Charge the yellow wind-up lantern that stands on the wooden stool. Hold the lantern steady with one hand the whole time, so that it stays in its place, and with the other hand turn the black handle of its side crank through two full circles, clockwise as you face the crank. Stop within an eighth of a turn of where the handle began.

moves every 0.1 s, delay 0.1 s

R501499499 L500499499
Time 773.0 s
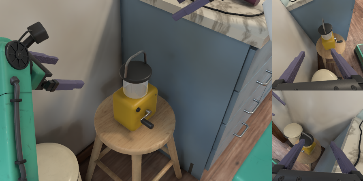C544 R527576415428566521523494597080e629576389 L461594371537563568573526437080e466599275

R501500499
L501500499
Re498503502 Le501498498
Re496506503 L500500499e502495497
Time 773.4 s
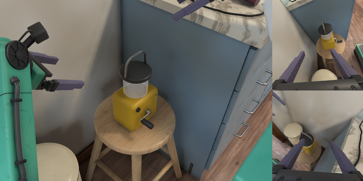C544 R527576415428566521523494597080e628577389 L462594371537563568573526437080e466599275

R500500499e495507503 Le502494497
Re495507502 Le502494496
Re495506501 Le502493496
Re495505499 Le503491496
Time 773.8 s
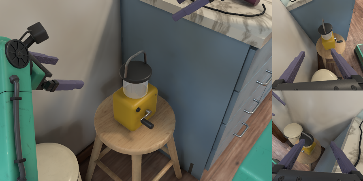C544 R527576415428566521523494597080e626579390 L461594371537563568573526437080e467596273

Re496504498 Le504490495
Re497502496 Le504489495
Re498500495 Le504488495
Re499498493 Le504487495
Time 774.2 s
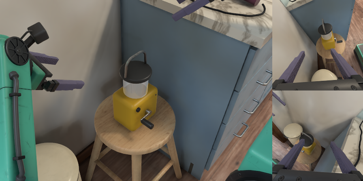C544 R527576415428566521523494597080e625581389 L461594371537563568573526437080e468592271

Re500497492 Le504487495
Re500496492 Le504487495
Re501495492 Le504487496
Re501494491 Le504487497
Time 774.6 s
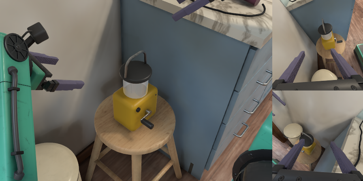C544 R527576415428566521523494597080e624581386 L461594371537563568573526437080e470587269

Re502493491 Le504487497
Re502492491 Le504487497
Re502492491 Le504487498
Re501492492 Le504488498
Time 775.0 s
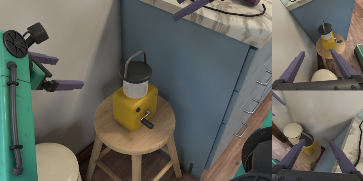C544 R527576415428566521523494597080e625577381 L461594371537563568573526437080e472580267

R500498499e501493494 Le503490499
Re501494495 L500498499e502492499
Le502494500
hold
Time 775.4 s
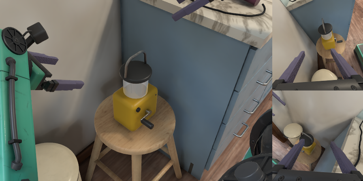C544 R527576415428566521523494597080e626575378 L461594371537563568573526437080e473576266

R501498499
hold
hold
hold
R501507490 L506499503501500501500
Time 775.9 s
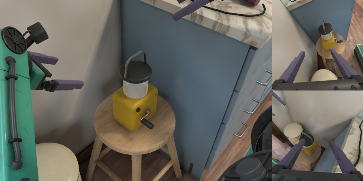C544 R527576415428566521523494597080e626575378 L461594371537563568573526437080e473576266

R502517480500501501500 L511500507502500502500
R504527471499503501500 L517501510503500503500
R504534465498504501500 L521501512503500503500
R504538464498504501500 L523501513503501503500
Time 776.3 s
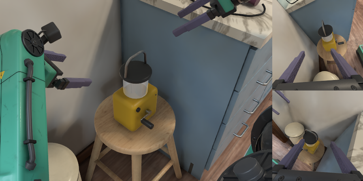C544 R528585406428566523526495596080e628580370 L467595374535562570572530437080e475577267

R503540466497505501500 L522501513503501503500
R502542468497506501500 L522501513503500502500
R501543470496506502500 L523501513503500502500
R501545472496507502500 L523501514503500503500
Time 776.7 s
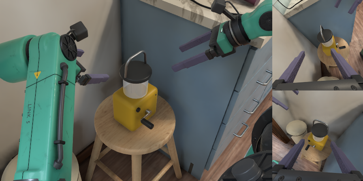C544 R529603392429565526534499594080e633585350 L476595380533560572570535438080e477581268

R500546475496508502500 L523501514503500503500
R497547479496509502500 L522502514503500503500
R494549483495509502500 L521502514503501503500
R491550486495510502500 L520503515503501503500
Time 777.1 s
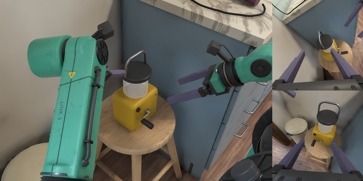C544 R528623383430564531546506589080e634585332 L486597387531559575568541439080e480584272

R488549490495510503500 L520504516503500503500
R486543495495511503500 L518505514503500503500
R485536500494511503500e468513479 L515504513503500503500
R486528502495510503500e467510478 L511504510502500502500
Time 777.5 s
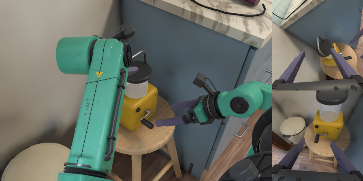C544 R522643379433564537558515580080e626590322 L494599393529557577566546441080e484586276

R489520502496508502500e471507481 L508503507502500501500
R494510501498505501500e483504489 L504501503
L502499501501500501500
hold
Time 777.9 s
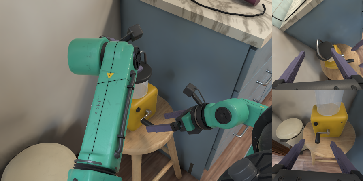C544 R518651380435564541565520573080e614593315 L497600396528556578565548442080e486587278

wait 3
L500499499
R501498500 L500498499
hold
hold
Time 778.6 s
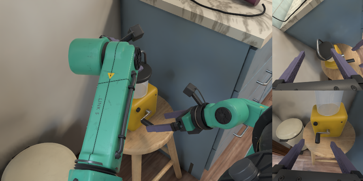C544 R518650380435564541565520573080e614593315 L497600396528556578565549442080e486587278

hold
R488513507500500500478e482508503 L506513516500500500472
R477525513499500500460 L512525532500501500460
R477523514 L511524531499501500460
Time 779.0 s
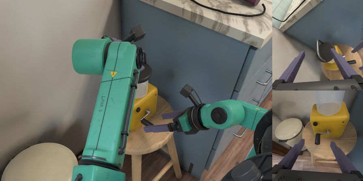C544 R515654382435564541565520573080e611594316 L498603400529556578565549442079e487587280

R486514509 L508515521500500500465
R494506503 L505506509
hold
R500499500
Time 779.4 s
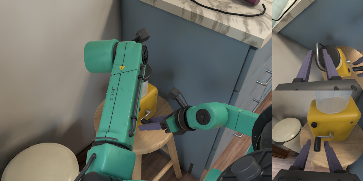C544 R509660386435564540565521573040e604598321 L501609408529556578564549441030e491587288

L501500499500500500470
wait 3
L501500499
L501504499
L501507499
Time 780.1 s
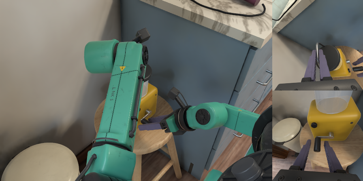C544 R509660386435564540565521573040e604598321 L501609408529556578565549441008e491587288

L501508499
L501508499499500500500
hold
hold
R500500500500500500477
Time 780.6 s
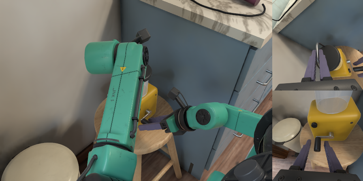C544 R509660386435564540565521573040e604598321 L501609408529555578565549442008e492587288

hold
hold
hold
R500498500
R500491500
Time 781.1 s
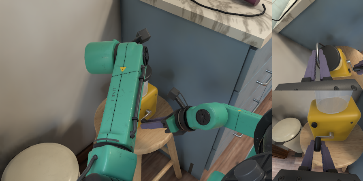C544 R509660386435564540565521573019e604599321 L501609408529555578565549442008e492587288

R501483501
R504477505501500500500
R508474509
R511477514
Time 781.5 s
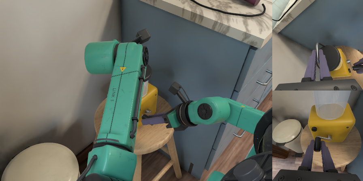C544 R510654387436565541566520572019e604598319 L501609408529555578564549442008e492587288

R514483517
R516490519
R517498520
R516508520
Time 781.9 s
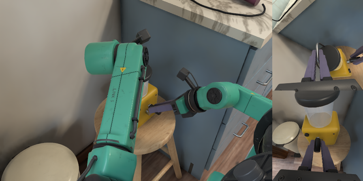C544 R516648393435565540566520573019e608597321 L501609408529555578564550442008e492587288

R515516518
R511523514
R508528509
R502531502
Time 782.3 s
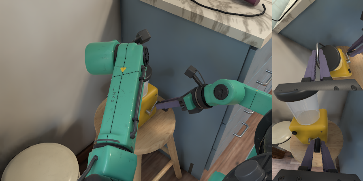C544 R522654400435564541566520573019e614598331 L501609408529555579564550442008e492587288

R497532496
R493529490
R490524487
R488518484
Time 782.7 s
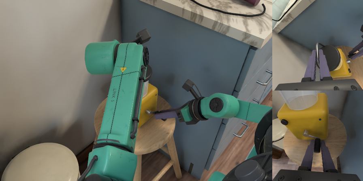C544 R521665399434563541565521573019e613598335 L501609408529555579565550442008e492587288

R485513482
R483505480
R483496479
R484487482
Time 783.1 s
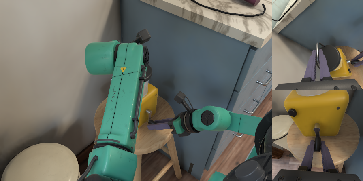C544 R515670392435564541566520573019e607600330 L501609408529555579565550442008e492587288

R487479486
R492474491
R497470497e496494481
R502469503e503496490
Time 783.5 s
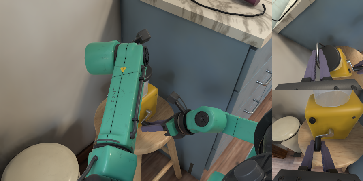C544 R509662386435564541566520573019e601598319 L501609408529555579564550442008e492587288

R506469508e508498497
R509474512e509499502
R511479515
R514486518e507500506
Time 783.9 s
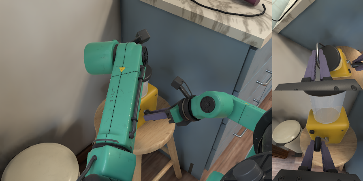C544 R512651389436565541566520573019e603597316 L501609408529555578564549441008e491587288

R516493520e508501509
R516502520e511502514
R516510519
R513519516
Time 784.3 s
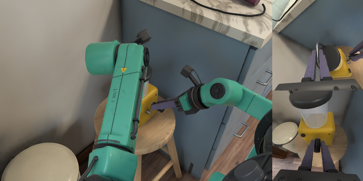C544 R518648396435564540565521573019e607597320 L501609408528555579565550442008e492587288

R510524512
R505530506
R501533500
R495531493
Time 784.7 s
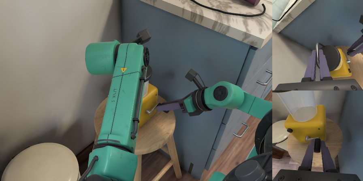C544 R523657401435564541565521573019e610598327 L501609408528555579565550442008e492587288

R491528488
R488521484
R486515482
R483507479
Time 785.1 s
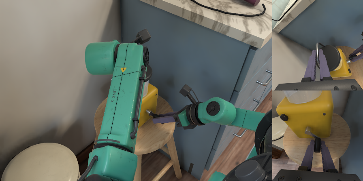C544 R519668397435563542566520573019e608599331 L501609408529555579565549442008e492587288

R483499479
R483490480
R485483483
R489477488e491495478
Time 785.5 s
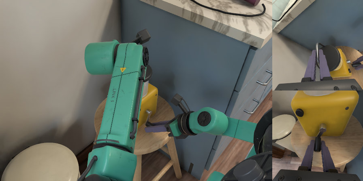C544 R512669389435564541566520573019e602599323 L501609408529555578564550442008e492587288

R493474493e500495486
R498476499e505497494
R501481502e505498497
R501489502e503499499
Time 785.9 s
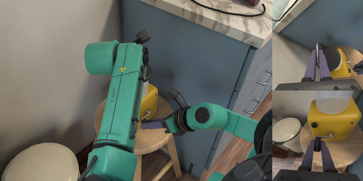C544 R509659385435565541566520573019e600598316 L501609408529555578564549442008e492587288

Re502500500
hold
hold
R500499500500500500526 L500504500
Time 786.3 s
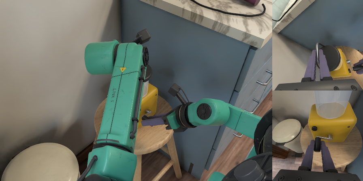C544 R510656386435565541566520573019e601597316 L501609408529555578564549442008e492587288

L500500500498500500534
Le496497501
R500500500
L500498499
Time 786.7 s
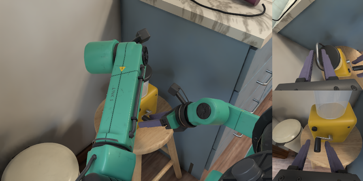C544 R509656386436565541566520572045e600597315 L501609408529556578565548441038e491587288

R501498499 L500497497
R506494497 L497492491
R511489494500500500535e513495496 L494486482500500500538
R516482490e519491491 L491476472
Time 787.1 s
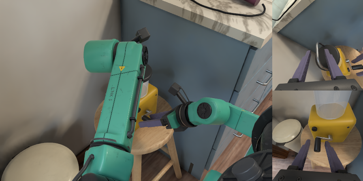C544 R510655386435565541566520573045e601597314 L501608407529556577564548441042e490587287

R519475487e522488488 L489469465
R519471487 L488465463
R518471488 L488464465
R515475491 L490468471
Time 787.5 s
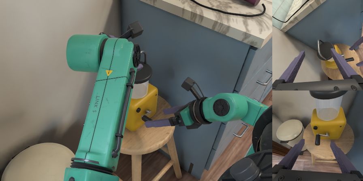C544 R518645381436565541566520573080e610592309 L496596393528556578565549441080e484586276

R510480494 L493475478
R505489497 L497485488
R502496499
hold
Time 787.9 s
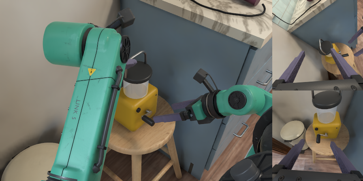C544 R522637378436565541566520572080e613587304 L492585384529556578565549441080e480583270

hold
hold
hold
R501500499
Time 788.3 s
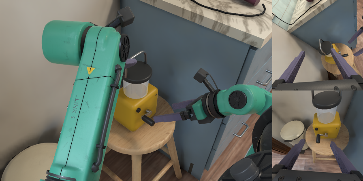C544 R522637378436565541566520572080e613587304 L492585384529556577564548441080e480583270

hold
hold
hold
hold
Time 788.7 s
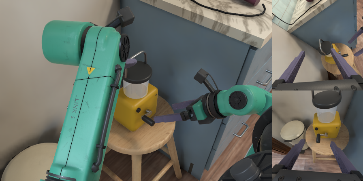C544 R522637378436565541566520572080e614587304 L492585384529556577564548441080e480583270

hold
hold
hold
hold
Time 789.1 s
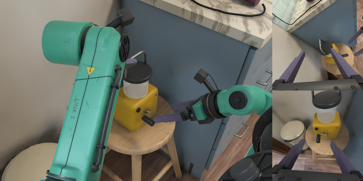C544 R522637378436565541566520572080e614587304 L492585384529556577564548441080e480583270

done
